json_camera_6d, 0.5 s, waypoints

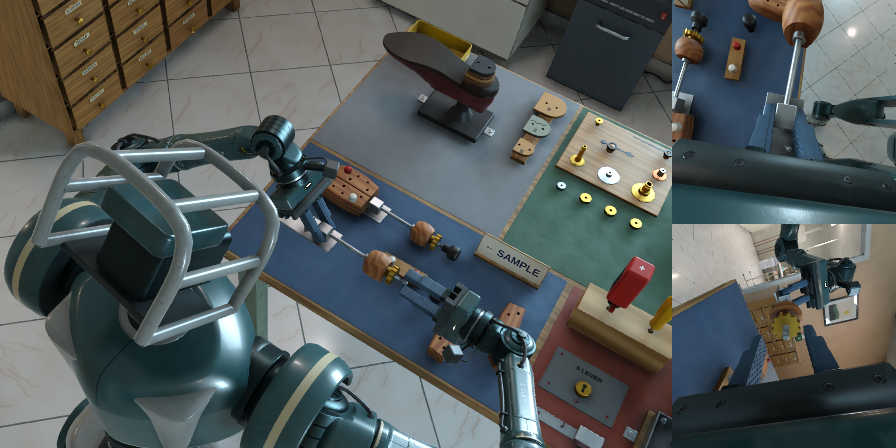R 132 109 1317, -81 -51 30, 8 -59 -80, 46. L -23 11 1365, 40 76 51, -58 65 -50, 22. Base. Camera 1308, 8 -56 -82
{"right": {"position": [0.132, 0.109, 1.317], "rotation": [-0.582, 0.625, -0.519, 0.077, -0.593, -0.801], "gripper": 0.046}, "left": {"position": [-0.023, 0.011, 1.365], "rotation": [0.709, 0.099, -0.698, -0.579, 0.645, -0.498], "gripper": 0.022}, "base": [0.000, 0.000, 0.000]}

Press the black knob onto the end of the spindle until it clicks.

{"right": {"position": [0.169, 0.118, 1.351], "rotation": [-0.403, 0.893, -0.202, -0.519, -0.405, -0.753], "gripper": 0.046}, "left": {"position": [-0.023, 0.011, 1.365], "rotation": [0.707, 0.094, -0.701, -0.579, 0.645, -0.498], "gripper": 0.000}, "base": [0.000, 0.000, 0.000]}
